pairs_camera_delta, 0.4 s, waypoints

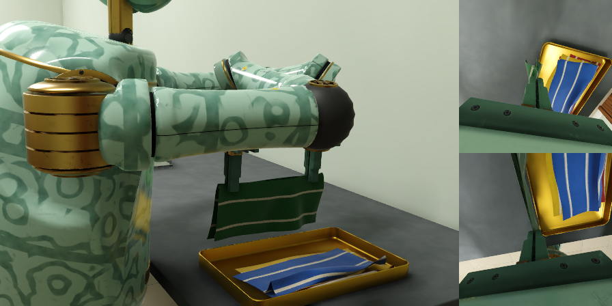R 4 61 955, -4 98 20, 47 20 -86, 3. L 174 48 1045, -4 98 21, 48 20 -85, 2. Base. Camera 400, 3 -98 -20

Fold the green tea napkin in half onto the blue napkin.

R: position x=+17 y=+22 z=-26 rotation rx=+2.0 ry=+0.0 rz=+0.5 grip=+1 | L: position x=+18 y=+22 z=-26 rotation rx=+1.6 ry=+0.0 rz=+0.2 grip=+1 | base forward=+0 left=+0 turn_left=+0.0
